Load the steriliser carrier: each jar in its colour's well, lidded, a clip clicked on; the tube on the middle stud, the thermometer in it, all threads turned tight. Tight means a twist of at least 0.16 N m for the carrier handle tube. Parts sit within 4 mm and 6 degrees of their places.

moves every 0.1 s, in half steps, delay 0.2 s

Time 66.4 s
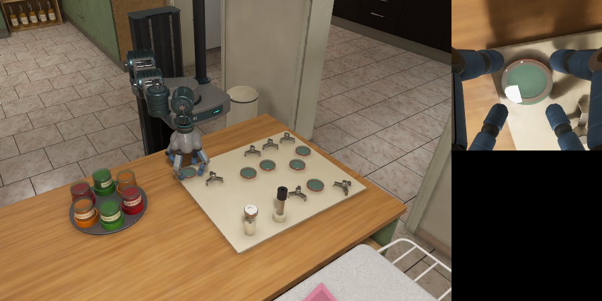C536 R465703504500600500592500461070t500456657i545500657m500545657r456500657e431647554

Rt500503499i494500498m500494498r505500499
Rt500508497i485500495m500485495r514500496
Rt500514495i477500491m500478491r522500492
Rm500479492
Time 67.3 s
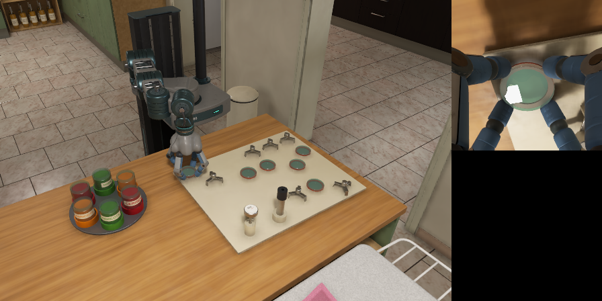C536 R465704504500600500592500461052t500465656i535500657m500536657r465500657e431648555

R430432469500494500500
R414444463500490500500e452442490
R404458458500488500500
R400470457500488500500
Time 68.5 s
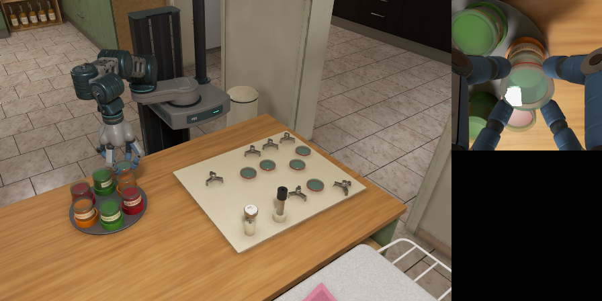C536 R414682481501600501598500479052t500465656i535500657m500536657r465500657e406625543

R401504455499488501500
R419514463497492503500
R446524474
R469522485
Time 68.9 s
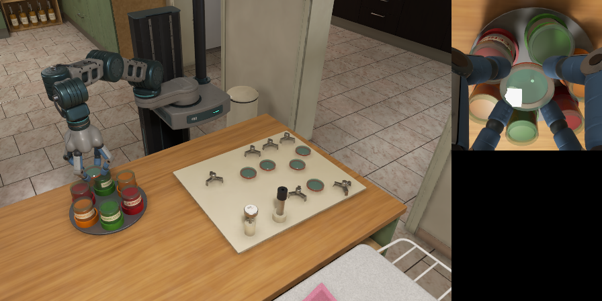C536 R393681472501600501599499487052t500465656i535500657m500536657r465500657e400624536

R488512492
hold
hold
hold
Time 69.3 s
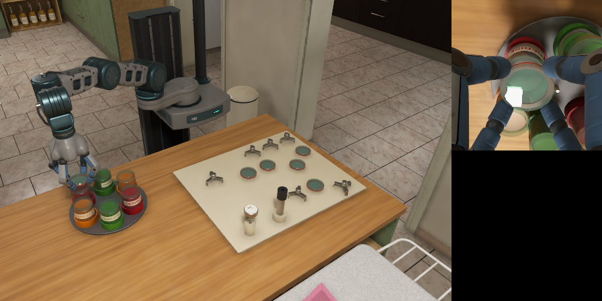C536 R386685469501600500599499488052t500465656i535500657m500536657r465500657e397629533

R500508497
R497516497
R499520499
R500518500
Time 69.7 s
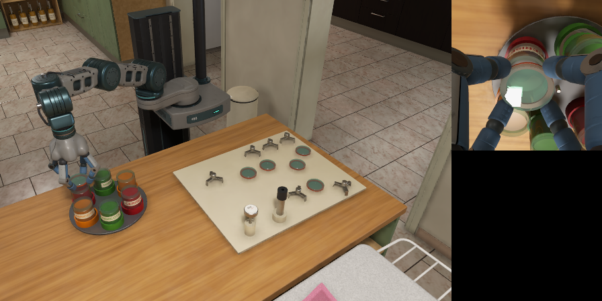C536 R385685469500600500599500488052t500465656i535500657m500536657r465500657e397630533

R500514500
R500510500t500509497i484499494m500485495r515499494
Rt500503499i495500498m500495498r505500498
Rt500499500i501500500m500501500r499500500
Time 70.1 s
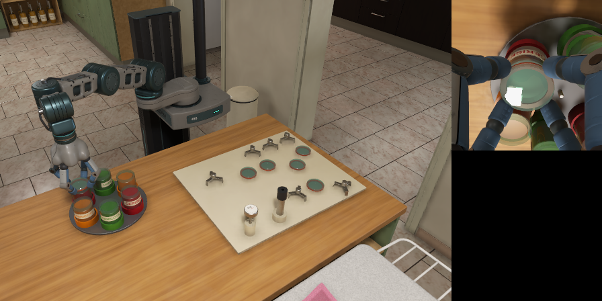C536 R385690468500600500599500488052t500465656i535500657m500536657r465500657e396634532

Rt500497500i503500500m500503500r497500500
Rt500496500i504500500m500504500r496500500
hold
Rt500497500i503500500r497500500
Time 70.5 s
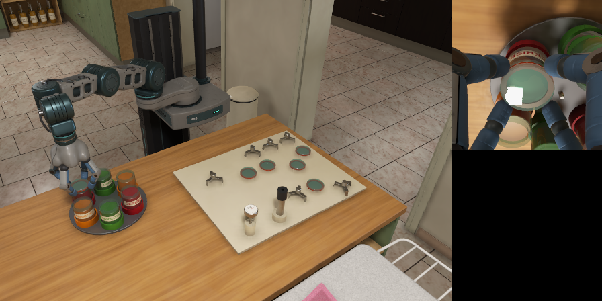C536 R385690468500600500599500488058t500462656i539500657m500539657r462500657e396634532

R500500500t500497500i503500500m500502500r497500500
Rt500498501r498500501
Rt500498501m500502501r498500501
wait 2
R504482502
R514466503t500497500i503500501m500502500r497500500
R548464513
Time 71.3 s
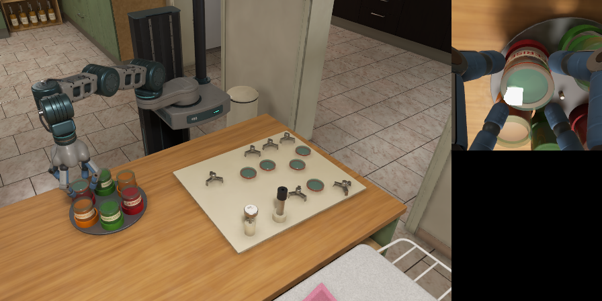C536 R385690468500600500599500488067t500457657i543500657m500543658r457500658e396634532

R581474523m500502500r498500500
R605486528i501500500
R614494531
R616500531
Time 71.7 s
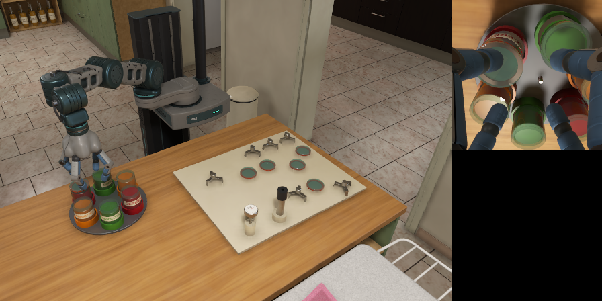C536 R394684471500600499599500488071t500455657i545500658m500545658r455500658e399628534

R616502531
R618504532
R618506532
R616506531e554500520
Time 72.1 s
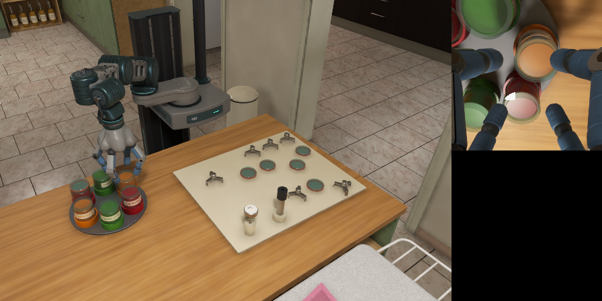C536 R421683477499600499599501488072t500454657i545500658m500545658r455500658e408628538

R616506531e556500516
R618504532e558500512
R616504531501500499500
R615506530
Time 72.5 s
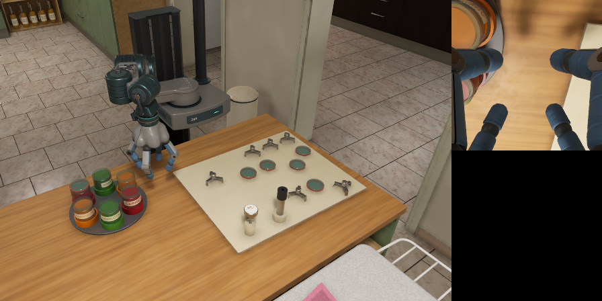C536 R442684483499600499599501488072t500454657i545500658m500545658r455500658e419629541

R615506530
R615504530
R616504531
R614504531
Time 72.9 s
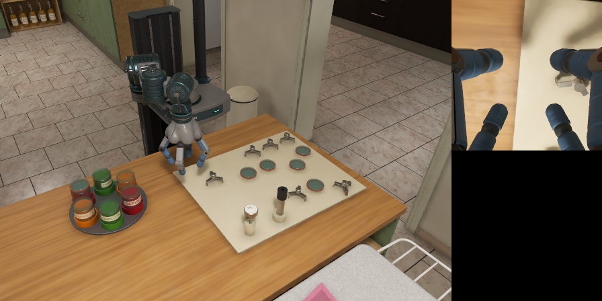C536 R466685489500600500599500488072t500454657i545500658m500545658r455500658e432629543

R614506531
R614508531
R615512530
R611518528
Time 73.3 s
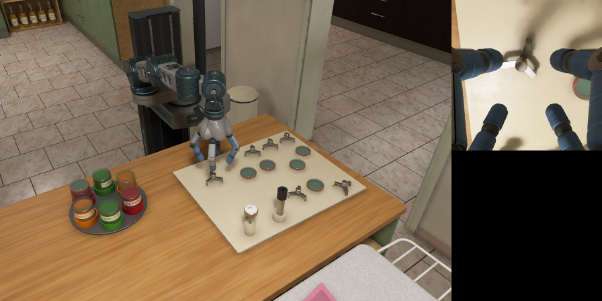C536 R492686497500600500599500488072t500454657i545500658m500545658r455500658e446630543

R600524525
R573532520
R545534513
R518522505
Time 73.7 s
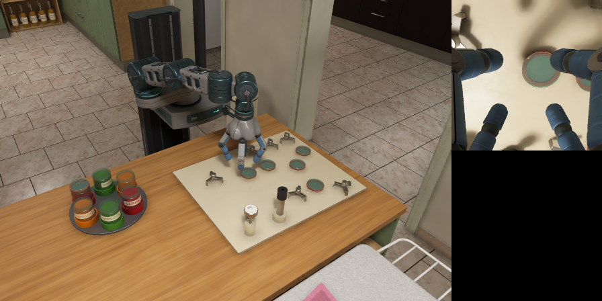C536 R514690502499600500599501488072t500454657i545500658m500545658r455500658e460633542

R504508502
hold
hold
hold
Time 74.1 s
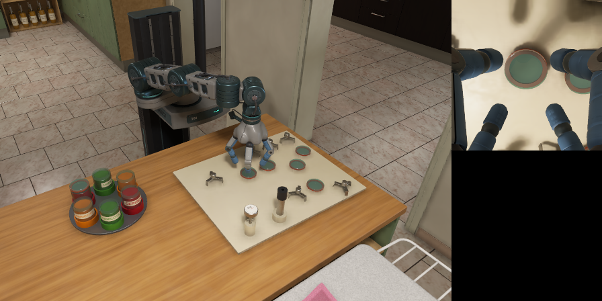C536 R518694503500600500599500488072t500454657i545500658m500545658r455500658e464638542

R501520499
R500540500
R500550500
R499544499t500506500i494500500m500494500r506500500
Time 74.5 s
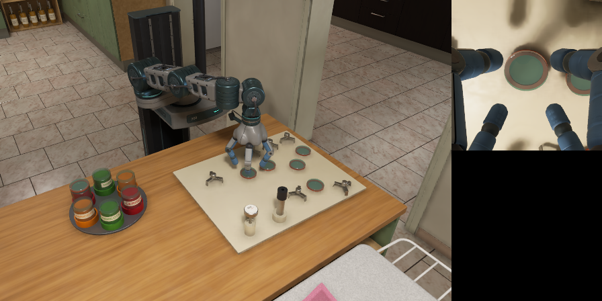C536 R518696503500600500599500488072t500454657i545500658m500545658r455500658e464640542

R499532499t500512500i487500500m500487500r512500500
R500520500t500512500r512500500
Rt500503499i495500499m500495499r505500499
R500504500t500506497i489500496m500489496r511500496
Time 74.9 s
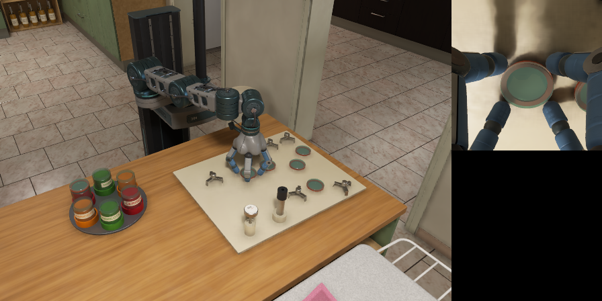C536 R518705503500600500599500488056t500463658i538500658m500538658r462500658e464649541

Rt500512495i481500492m500480492r519500492
Rt500515495i477500491m500477491r523500491
Rt500514495
R499496501
R497484500
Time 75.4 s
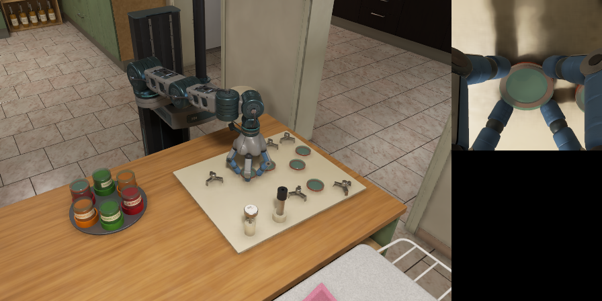C536 R518706503500600500599500488052t500465656i535500657m500536657r464500657e464650541

R486466497
R465448495
R439442491500496500500
R417448487500492500500
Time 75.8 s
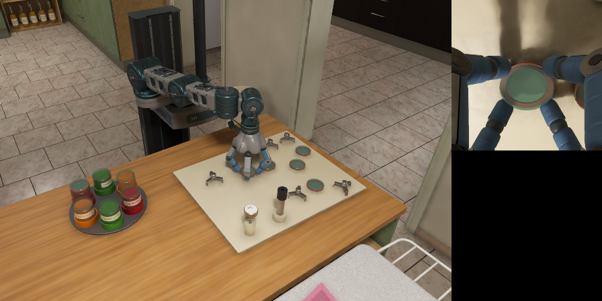C536 R517703503500600500599500488052t500465656i535500657m500536657r465500657e464647542

R401460485501488501500
R394468484503486500500
R392476483503488500500
R390482482501488501500
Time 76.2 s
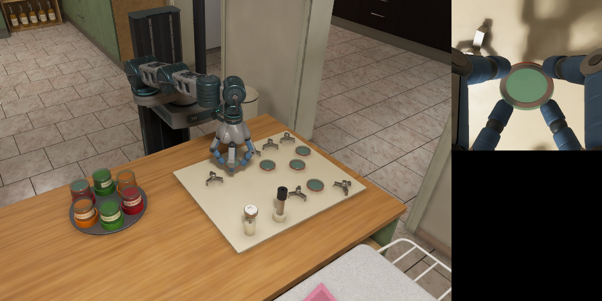C536 R501692500500600499600500493052t500465656i535500657m500536657r465500657e453637543

R390484482501486501500
R392486483500486500500
R392486483500488500500e436486516
R392486483501488501500e437486518
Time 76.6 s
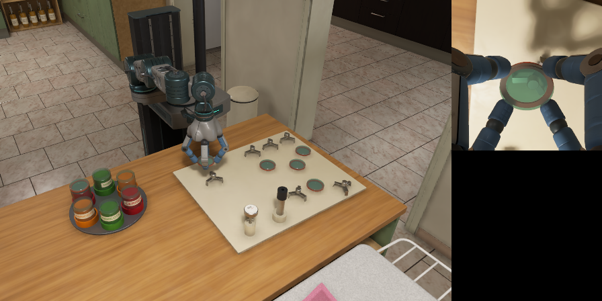C536 R479688497500600500600500503052t500465656i535500657m500536657r465500657e439632545

R392486483501488501500e442484513
R390486482500488500500e440488506
R392486483500488500500e443484509
R392486483500486503500
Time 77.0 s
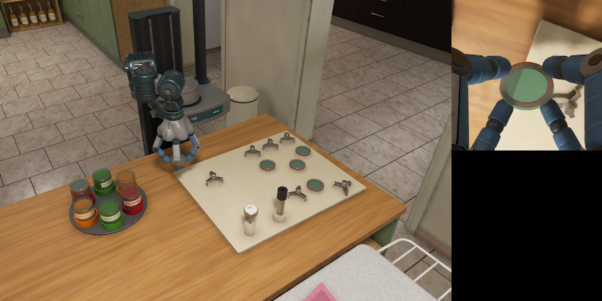C536 R456685493500600500599500512052t500465656i535500657m500536657r465500657e426629548

R392486483500486503500
R393486482500488500500e447488505
R392490483500488500500
R392490483499488501500
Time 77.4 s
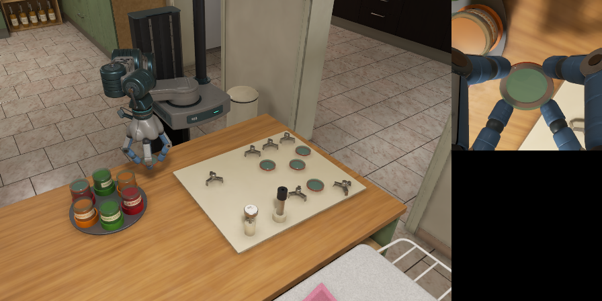C536 R434682490500600500598500522052t500465656i535500657m500536657r465500657e414626548

R395496481499488501500
R397506484500488500500
R416516489500490500500
R445524491
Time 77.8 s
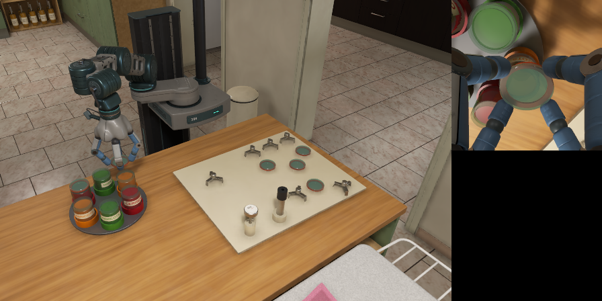C536 R411681486500600500595500530052t500465656i535500657m500536657r465500657e403624548

R473522495
R490512498
hold
R500500500499500501500
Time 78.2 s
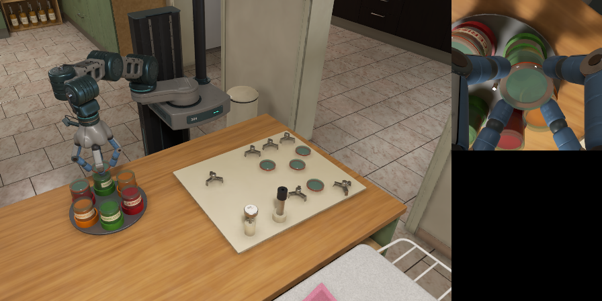C536 R399684484501600501594499535052t500465656i535500657m500536657r465500657e397628546

hold
hold
R500506500
R500516500t500512496i478500491m500477491
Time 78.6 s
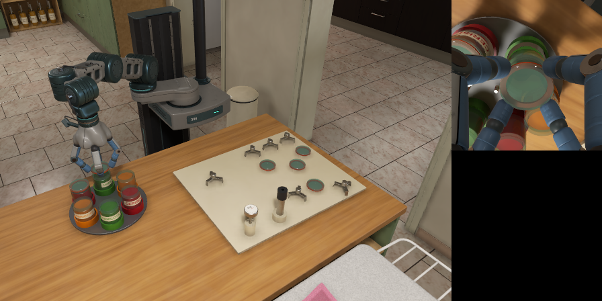C536 R398685484500600500594500534052t500465656i535500657m500536657r465500657e397629546

R500520500
R500520500e498518504
R500514500e500514508
R500508500t500509497i483500494m500483494r517500494
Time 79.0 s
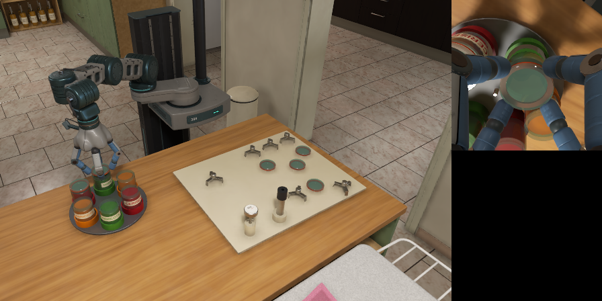C536 R398688484500600500594500534052t500465656i535500657m500535657r465500657e396632546

R500504500500500500500t500503499i494500498m500494498r506500498
Rt500499500i501500500m500501500r499500500
Rt500497500i503500500m500503500r497500500
Rt500495500i505500500m500505500r495500500
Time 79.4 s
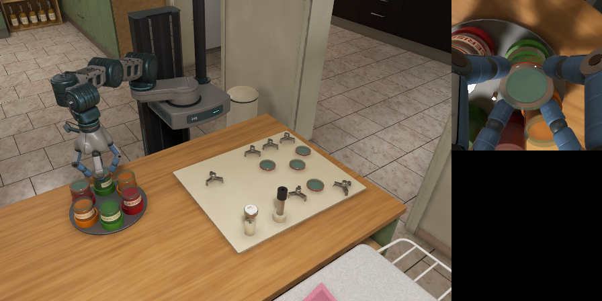C536 R398690484500600500594500534053t500464656i536500657m500536657r464500657e396634547

hold
Rt500498500i503500500m500504500r497500500
Rt500499500i502500500r498500500
Rt500499501i502500500
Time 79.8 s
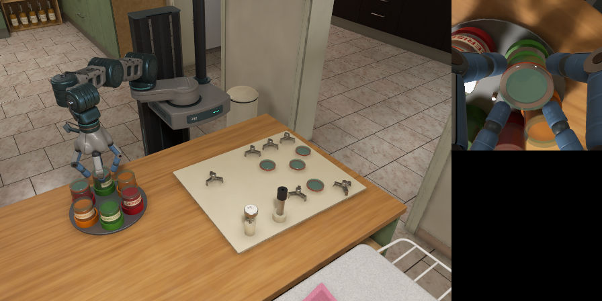C536 R398690484500600500594500534061t500460657i540500657m500540657r460500657e396634547

Rr499500500
Rt500499501
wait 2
R500482500
R507466502t500497500i503500500m500503500r497500500
R538462508
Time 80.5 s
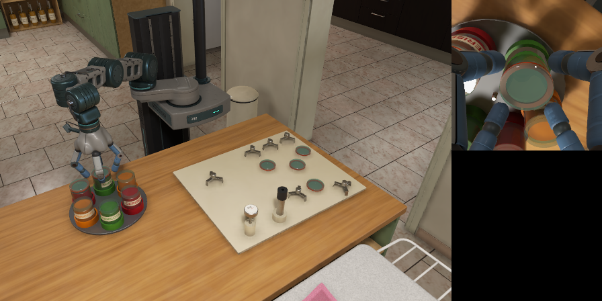C536 R398690484500600500594500535066t500457658i543500657m500543657r458500657e396634547

R572472515i502500500
R598486520500504500500
R607498524500510500500
R610506524501512499500
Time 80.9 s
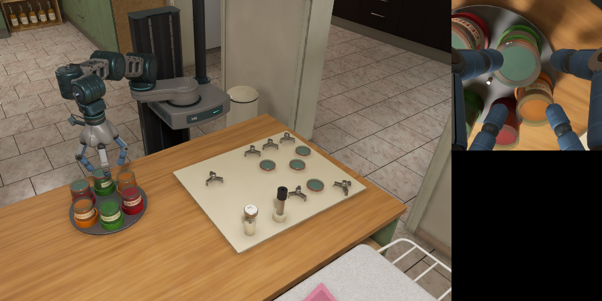C536 R402684485500600500594500534071t500455658i545500657m500545657r455500657e400628548

R610508524501514499500
R610508524501514499500
R610508524501512499500
R610508524501512499500
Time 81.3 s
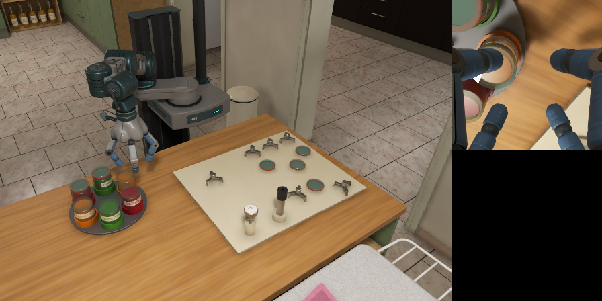C536 R427684491500600500596500527072t500454658i545500657m500545657r455500657e411628551

R610508524500512500500
R610506524500512500500
R610506524500512500500
R610508524501512499500
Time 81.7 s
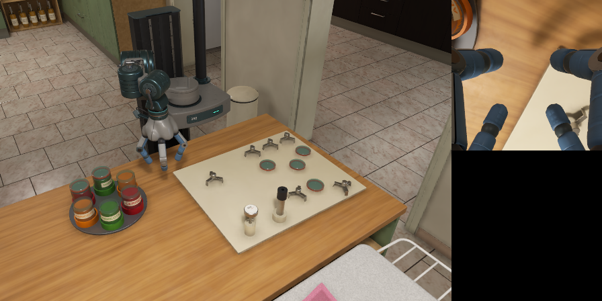C536 R450686496500600500598500518072t500454658i545500657m500545657r455500657e423630553

R610508524500512497500
R610508524499512499500
R610508524500514500500
R610508524500514500500
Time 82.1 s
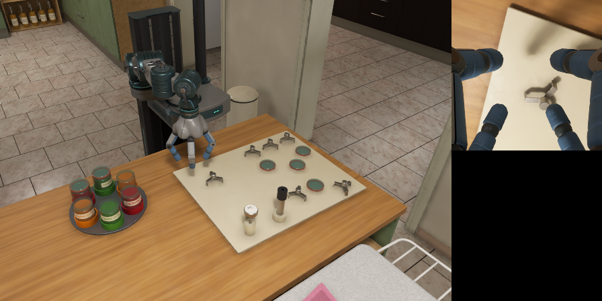C536 R470687500500600500600500510072t500454658i545500657m500545657r455500657e435631553

R610506524500512500500
R610506524499512499500
R610508524499512499500
R610510524499512499500
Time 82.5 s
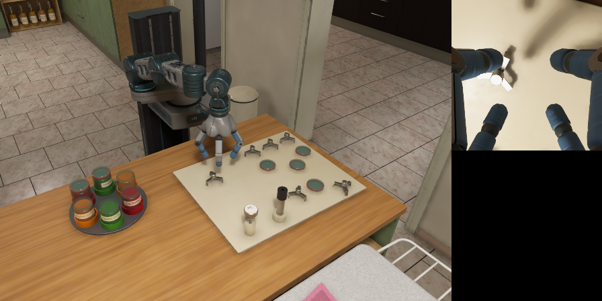C536 R496689505499600501600501499072t500454658i545500657m500545657r455500657e448632552

R610510524500512500500
R605512522500512500500
R597514522499512499500
R576516517
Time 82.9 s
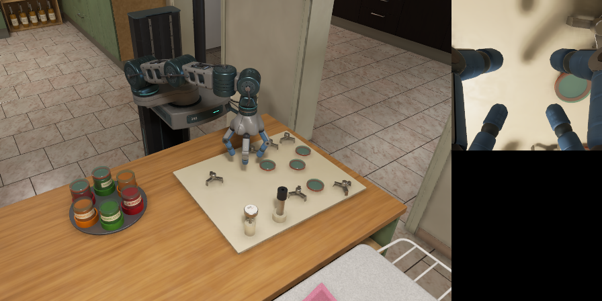C536 R516690510500600500600500491072t500454658i545500657m500545657r455500657e463634550

R551516510
R525512504
hold
hold
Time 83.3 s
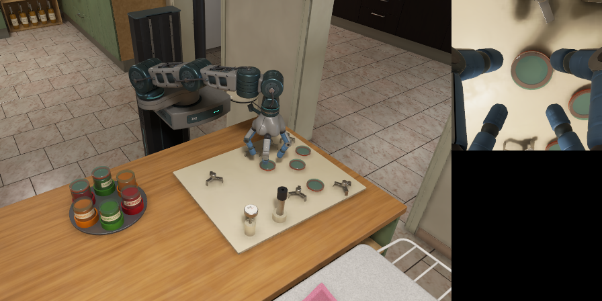C536 R535694514500600501599500484072t500454658i545500657m500545657r455500657e474637548

hold
R499520501
R499538501
R499548501
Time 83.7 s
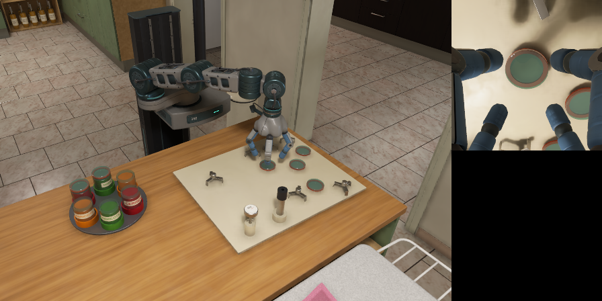C536 R536695514500600500599500484072t500454658i545500657m500545657r455500657e475638548

R500546500t500507500i494500500m500494500r506500500
R500534500t500513500i488500500m500488500r512500500
R499520499t500513500i488500500m500488500r512500500
Rt500503499i497500499m500496499r503500499
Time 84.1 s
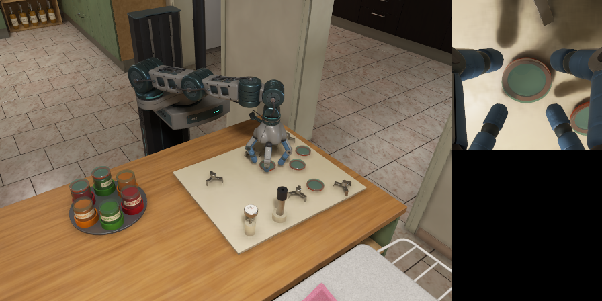C536 R536703514500600500599500484070t500456658i544500657m500544657r456500657e475647549

R499504501t500506497i491500497m500490496r509500497
Rt500512495i482500493m500481493r518500493
Rt500515494i478500491m500477491r523500491
Rt500514495i479500492r522500492
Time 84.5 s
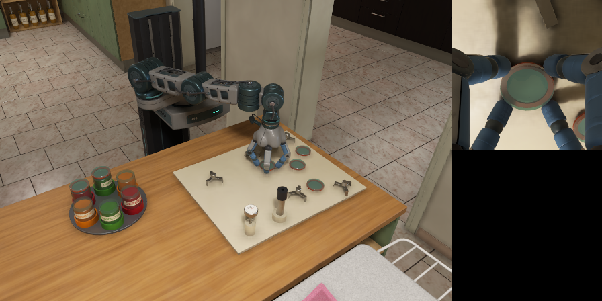C536 R536706514500600500599500484054t500465657i536500657m500537657r463500657e475649549

R499494499
R496482498
R479468489
R453456479
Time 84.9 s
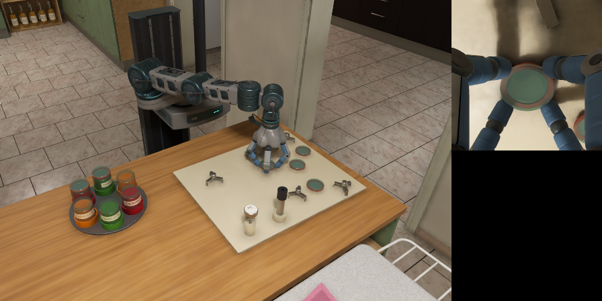C536 R535706514500600500599500484052t500466656i535500656m500536657r464500657e475649549

R425454466
R407460458
R398470453
R396478452
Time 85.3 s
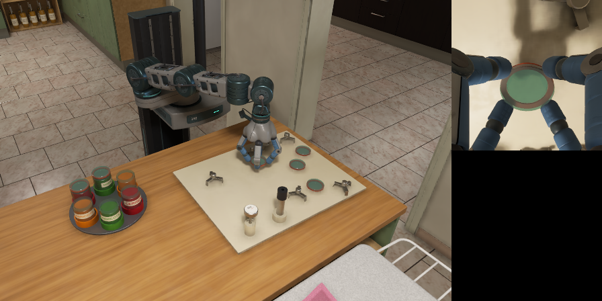C536 R527698510500600500599500484052t500466656i535500656m500536657r464500657e468642548

R394482451
R394484451
R394486451
R394486451
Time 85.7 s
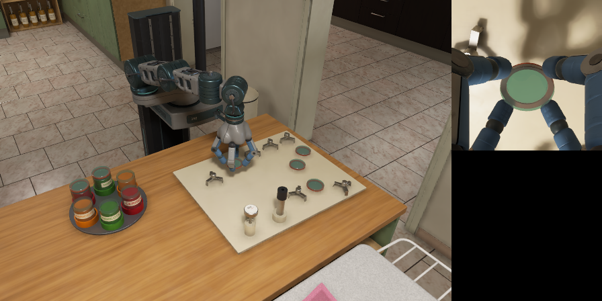C536 R505693500501600500599499485052t500466656i535500656m500536657r464500657e455637547

R394486451
R394486451e444490490
R396486452e449488490
R396484452
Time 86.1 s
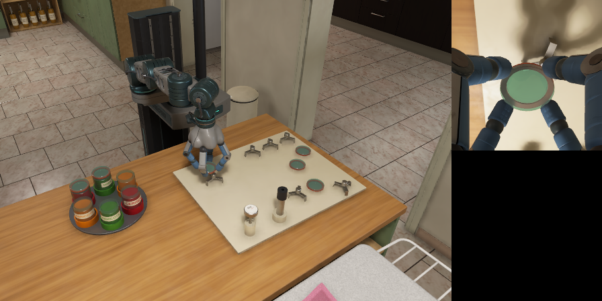C536 R480689489501600500599499485052t500466656i535500656m500536657r464500657e442633544

R394486451
R394486451
R396486452499500501500
R396486452
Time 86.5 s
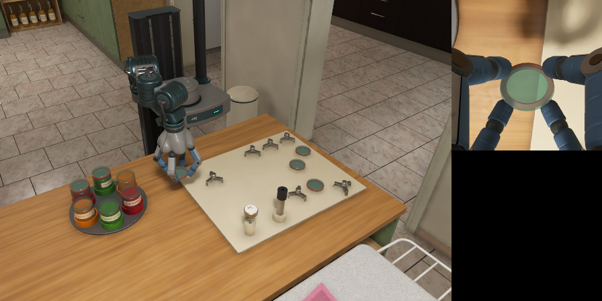C536 R458687479501600501599499485052t500466656i535500656m500536657r464500657e431630541

R397486451
R398488453
R414498460
R440508471
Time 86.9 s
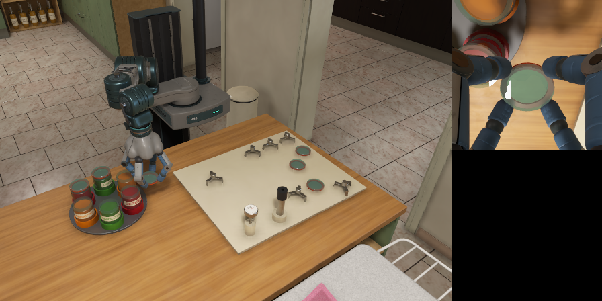C536 R439684470501600500599499485052t500466656i535500656m500536657r464500657e421627535

R468510483
R488506492
hold
R500498500
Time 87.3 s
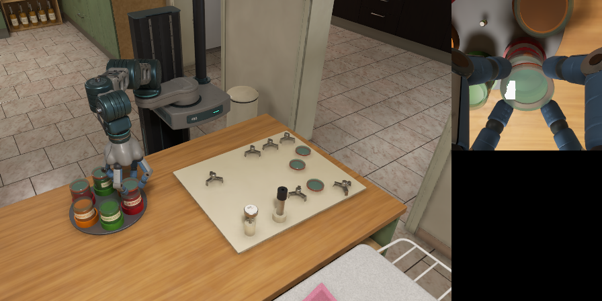C536 R426685464501600500599499485052t500466656i535500656m500536657r464500657e416628531

hold
R500500500
R500508500
R500516500500498500500
R500520500
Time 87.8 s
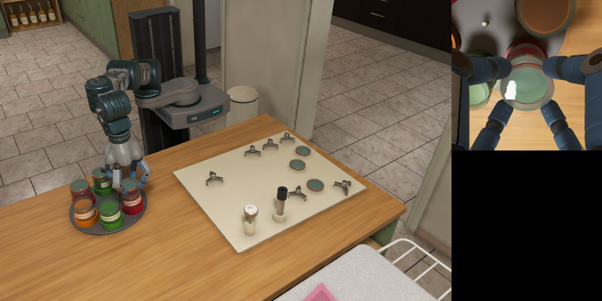C536 R425685464500600500599500485052t500466656i535500656m500536657r464500657e416629531

R500518500
R500514500
R500508500t500509497i484501495m499482494r516501494
R500504500t500503499i495500498m500494498r506500498
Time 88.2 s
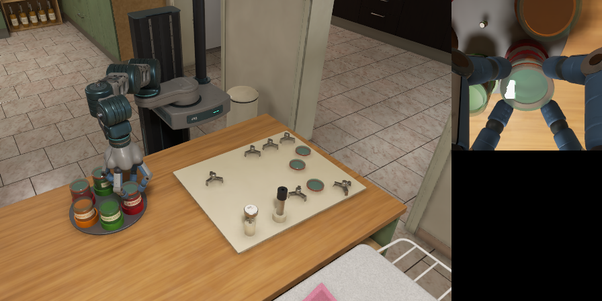C536 R425689463500600500599500485052t500466656i535500656m500536657r464500657e415633530

Rt500499500i501500500m500501500r499500500
Rt500497500i503500500m500503500r497500500
Rt500496500i505500500m500505500r495500500
hold
